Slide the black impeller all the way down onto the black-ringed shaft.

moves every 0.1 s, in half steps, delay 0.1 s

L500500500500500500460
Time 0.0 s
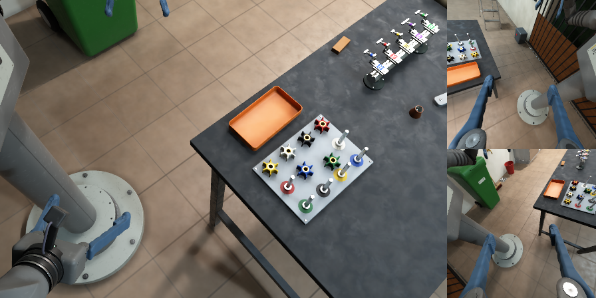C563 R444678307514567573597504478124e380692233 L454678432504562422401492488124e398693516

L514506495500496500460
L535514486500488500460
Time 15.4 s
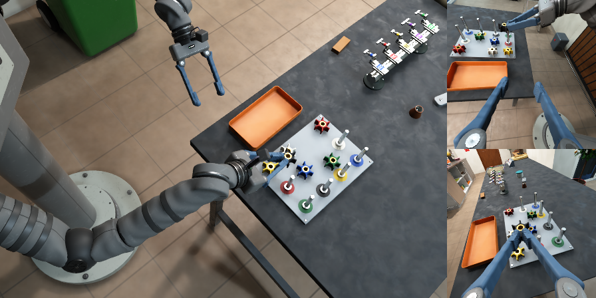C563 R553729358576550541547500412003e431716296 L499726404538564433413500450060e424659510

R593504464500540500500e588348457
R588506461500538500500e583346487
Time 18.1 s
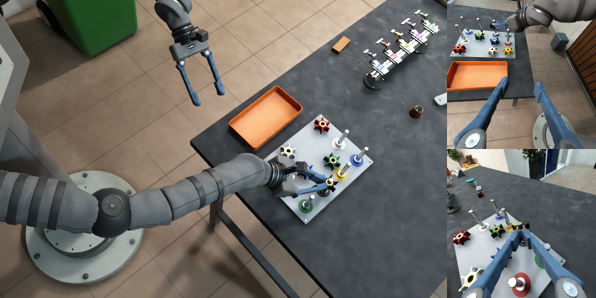C563 R578745348586550508509500400003e450687310 L499726404538564433413500451060e424659510

R500506500
hold
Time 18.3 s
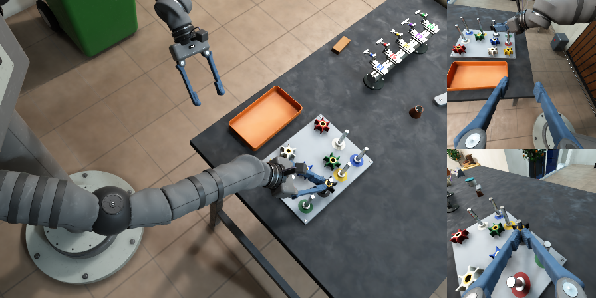C563 R578746348586550507509500400003e450688310 L499726404538564433413500451060e424659510

hold
hold
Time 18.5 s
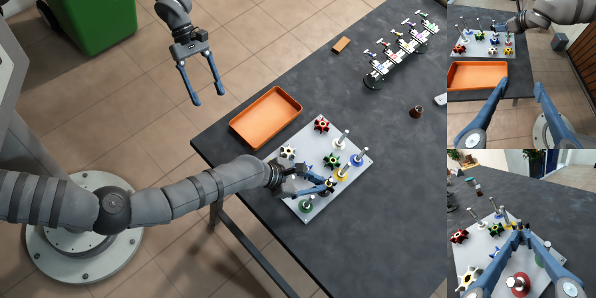C563 R578746348586550507509500400003e450688310 L499726404538564433413500451060e424659510

R500500500500498500500
hold
R500504500500496500500
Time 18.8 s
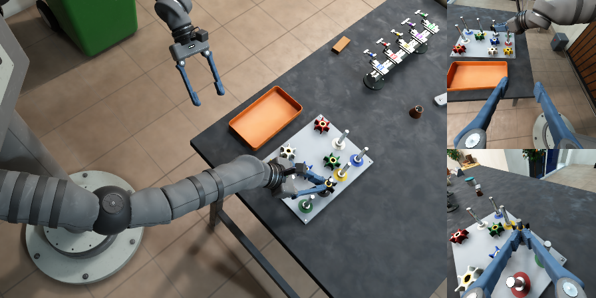C563 R578746348586550508509500400003e450688310 L499726404538564433413500451060e424659510

R500506500
R500510500
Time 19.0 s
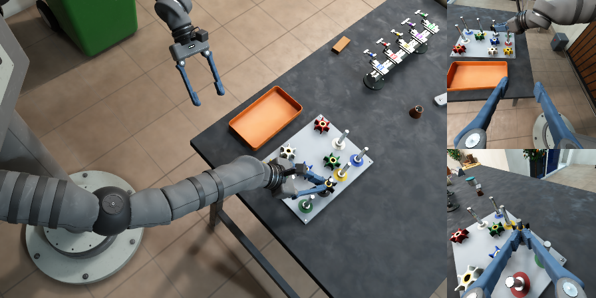C563 R578746348586550509510500401003e450688310 L499726404538564433413500451060e424659510

R500508500
R500506500
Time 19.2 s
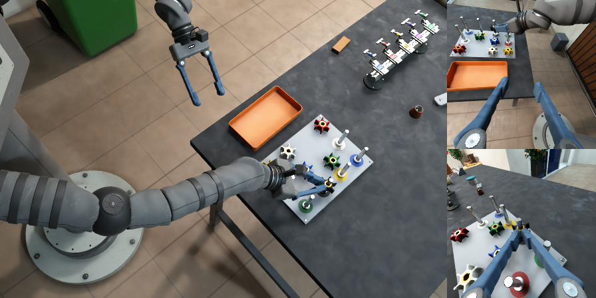C563 R578747348586550509511500401003e450688310 L499726404538564433413500451060e424659510

hold
hold
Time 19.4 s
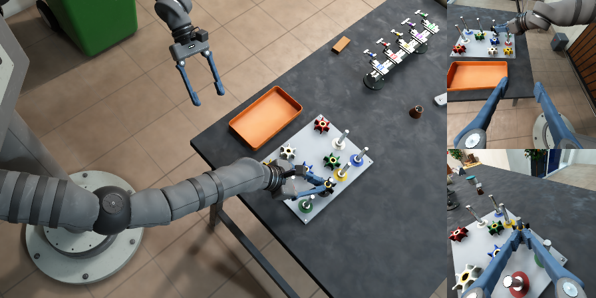C563 R578748348586550509511500401003e450689310 L499726404538564433413500451060e424659510

hold
R500510500
R500520500
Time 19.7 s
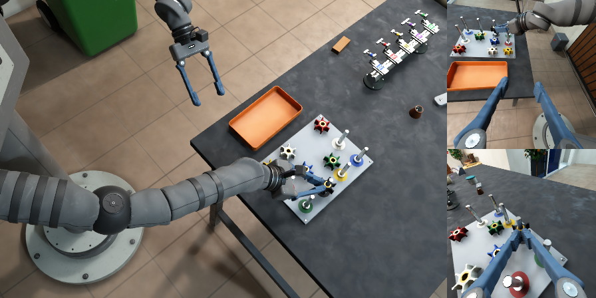C563 R578748348586550509511500401003e449689311 L499726404538564433413500451060e424659510

R500526500
R500522500
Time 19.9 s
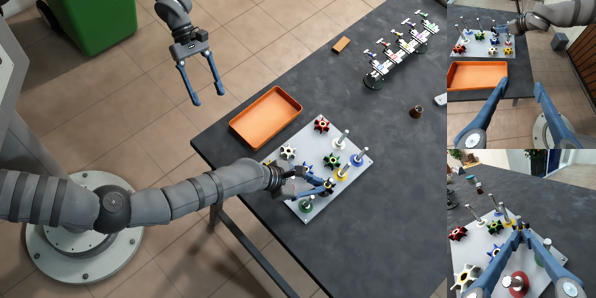C563 R578750348586550509511500401003e449690312 L499726404538564433413500451060e424659510

hold
hold
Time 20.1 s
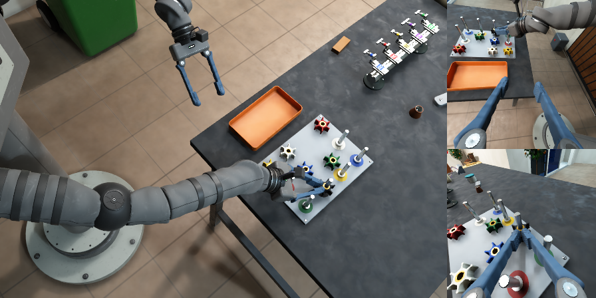C563 R578751348586550509511500401003e449691314 L499726404538564433413500451060e424659510

hold
R500504500500500502510
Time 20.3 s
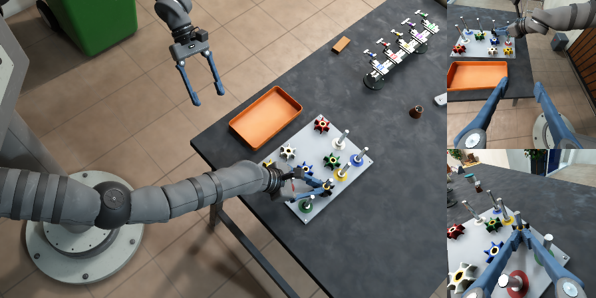C563 R578751348586550509511500401003e449691314 L499726404538564433413500451060e424659510

R500504500500500502503
hold
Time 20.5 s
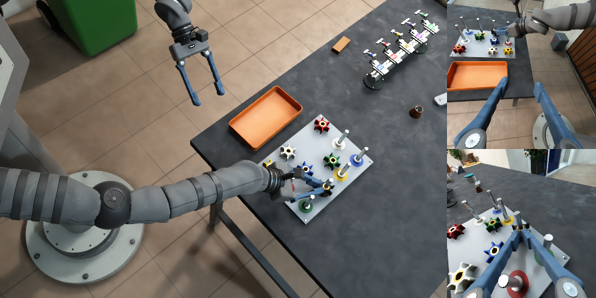C563 R578751348586550509511500401003e449691314 L499726404538564433413500451060e424659510

hold
hold
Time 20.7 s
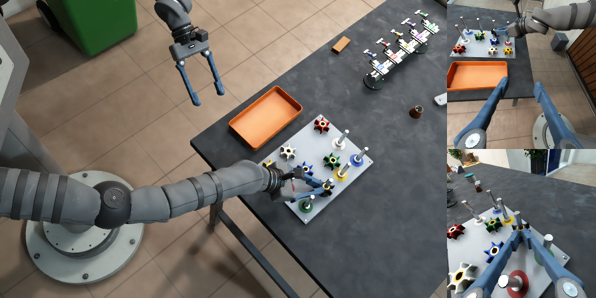C563 R578752348586550509511500401008e449691314 L499726404538564433413500451060e424659510

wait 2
R496490498
R492476499e506478461
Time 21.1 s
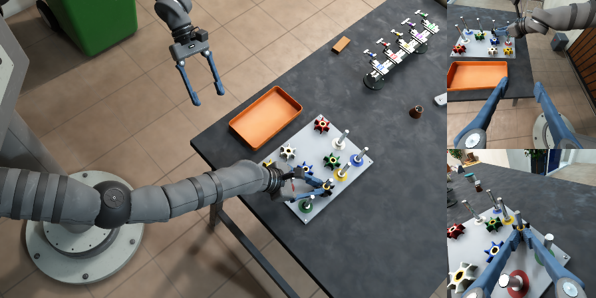C563 R578752348586550509511500401008e449691314 L499726404538564433413500451060e424659510

R492450497e509462447
R494432499e511452447
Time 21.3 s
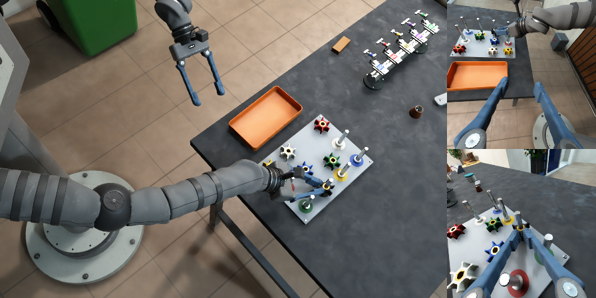C563 R578749348586550509511500401008e450688309 L499726404538564433413500451060e424659510

R496416498e511446449
R496406500e509440453
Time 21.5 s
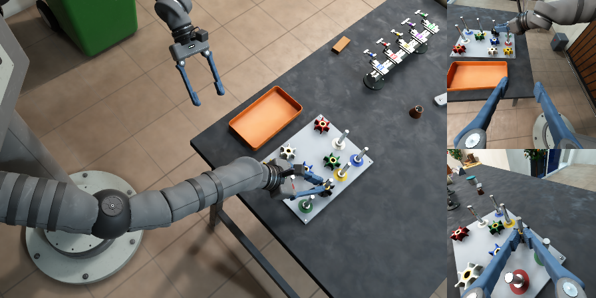C563 R577743348586550509510500401008e451684305 L499726404538564433413500451060e424659510

R490402499e507438449
R480404498e502438443
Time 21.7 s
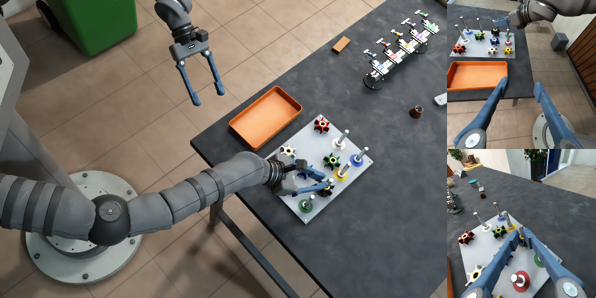C563 R577735348586550509510500401008e451678300 L499726404538564433413500451060e424659510

R453418495500500500500e492446424
R429432495e487436415
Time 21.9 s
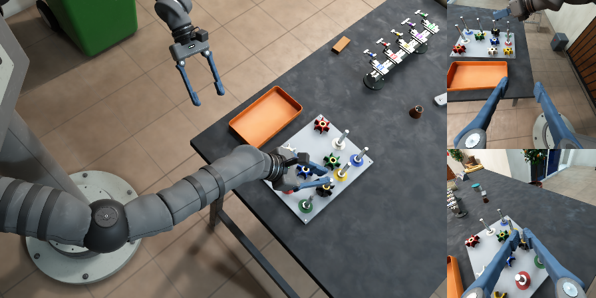C563 R575727348586550509510500401008e451673295 L499726404538564433413500451060e424659510

R425452496e486426427
R439468496e491420453
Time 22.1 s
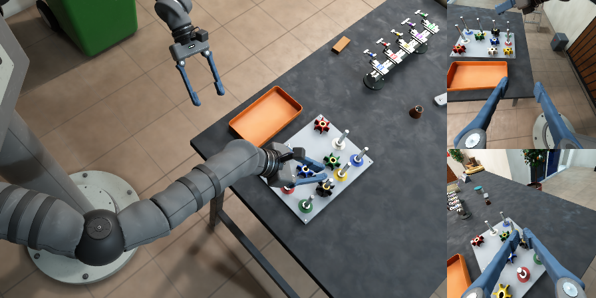C563 R569721347586550509510500401008e450668287 L499726404538564433413500451060e424659510

R463486496e496442476
hold
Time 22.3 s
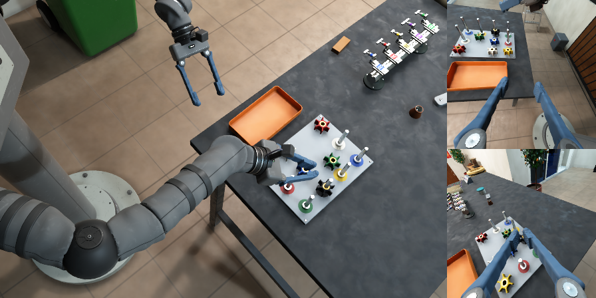C563 R563718347587549509510500401008e450662285 L499726404538564433413500451060e424659510

hold
hold
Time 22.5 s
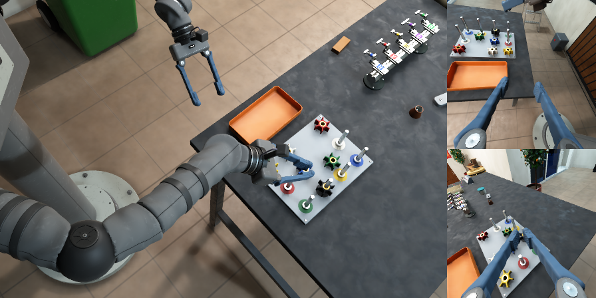C563 R562718346586550509510500401008e450661284 L499726404538564433413500451060e424659510

hold
R500500500500500500540
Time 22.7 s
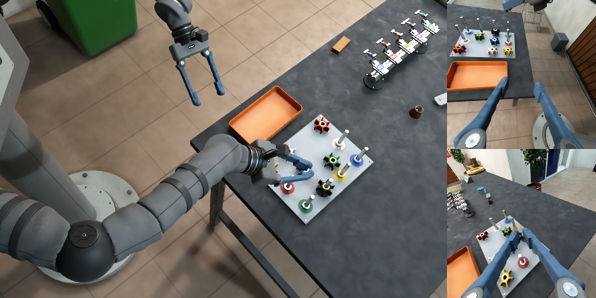C563 R562718347586550509510500401008e450660284 L499726404538564433413500451060e424659510

R500500500500500500540
R500500500500500500540
R500500500500500500540
R500500500500500500540
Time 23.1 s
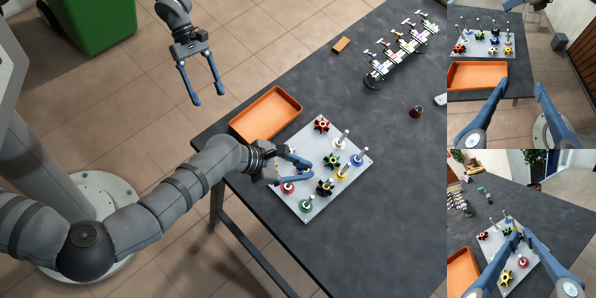C563 R562718347586550509510500401012e450660284 L499726404538564433413500451060e424659510

R500500500500500500539
hold
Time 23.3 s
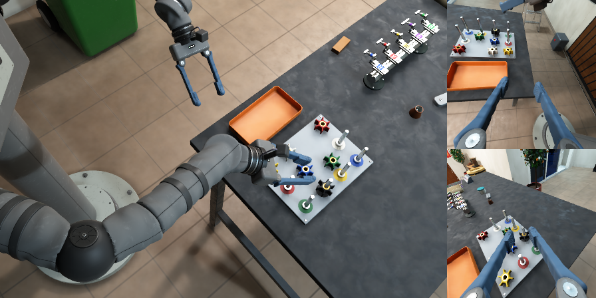C563 R562718347586550509510500401048e450660284 L499726404538564433413500451060e424659510

hold
hold
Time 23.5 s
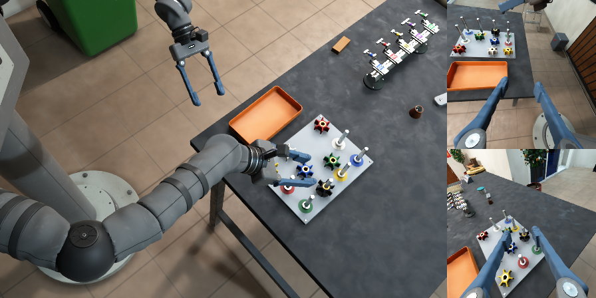C563 R562718347586550509510500401060e450660284 L499726404538564433413500451060e424659510

hold
hold
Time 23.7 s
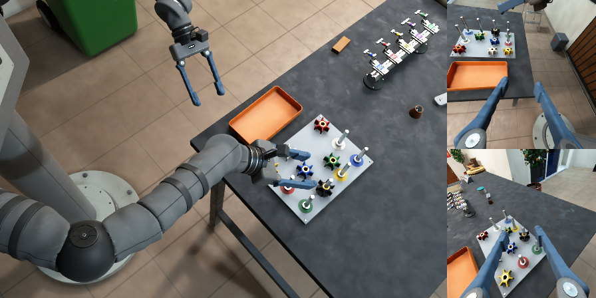C563 R562718347586550509510500401060e450660284 L499726404538564433413500451060e424659510

hold
hold
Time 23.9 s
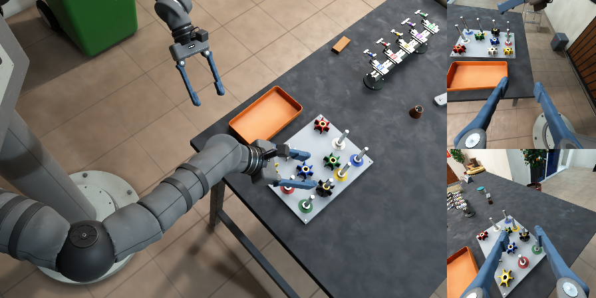C563 R562718347586550509510500401060e450660284 L499726404538564433413500451060e424659510

hold
hold
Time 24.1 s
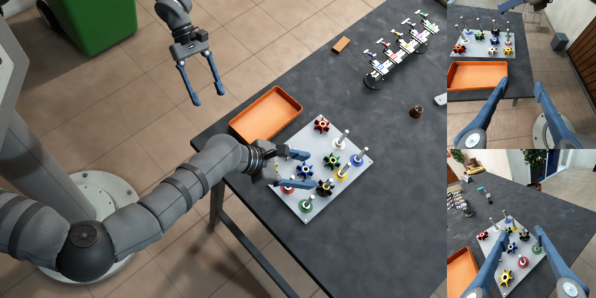C563 R562718347586550509510500401060e450660284 L499726404538564433413500451060e424659510

hold
hold
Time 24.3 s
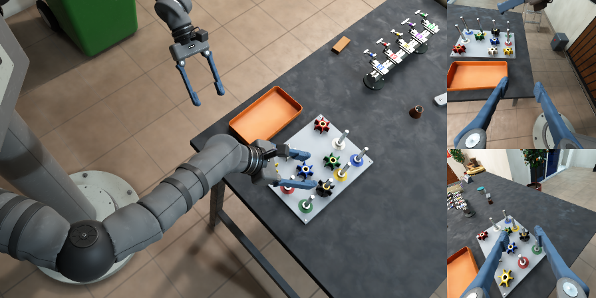C563 R562718347586550509510500401060e450660284 L499726404538564433413500451060e424659510

done
